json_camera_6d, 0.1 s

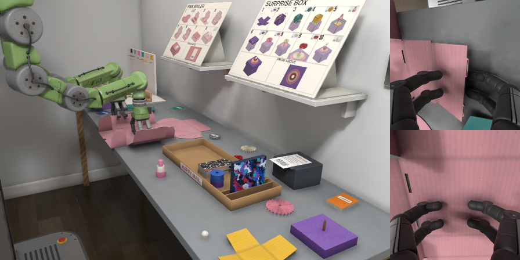R -244 31 1532, 0 94 34, -48 -30 82, 42, tips 18 -29 130, 18 29 130, -18 30 131, -18 -29 130. L -387 -53 1748, 13 99 7, -45 -1 89, 42, tips 19 29 130, 18 -29 131, -18 -29 130, -18 29 131. Base. Camera 533, 1 -94 -33
{"right": {"position": [-0.244, 0.031, 1.532], "rotation": [-0.875, 0.164, -0.455, -0.484, -0.298, 0.822], "gripper": 0.042, "thumb": [0.018, -0.029, 0.130], "index": [0.018, 0.029, 0.130], "middle": [-0.018, 0.030, 0.131], "ring": [-0.018, -0.029, 0.130]}, "left": {"position": [-0.387, -0.053, 1.748], "rotation": [-0.884, 0.145, -0.445, -0.450, -0.007, 0.893], "gripper": 0.042, "thumb": [0.019, 0.029, 0.130], "index": [0.018, -0.029, 0.131], "middle": [-0.018, -0.029, 0.130], "ring": [-0.018, 0.029, 0.131]}, "base": [0.000, 0.000, 0.000]}

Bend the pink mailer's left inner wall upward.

{"right": {"position": [-0.248, 0.054, 1.536], "rotation": [-0.876, 0.147, -0.459, -0.482, -0.287, 0.828], "gripper": 0.060, "thumb": [0.018, -0.029, 0.131], "index": [0.018, 0.047, 0.137], "middle": [-0.018, 0.032, 0.133], "ring": [-0.018, -0.038, 0.135]}, "left": {"position": [-0.376, -0.047, 1.732], "rotation": [-0.880, 0.145, -0.452, -0.460, -0.024, 0.888], "gripper": 0.042, "thumb": [0.019, 0.029, 0.130], "index": [0.018, -0.029, 0.131], "middle": [-0.018, -0.029, 0.131], "ring": [-0.018, 0.029, 0.131]}, "base": [0.000, 0.000, 0.000]}
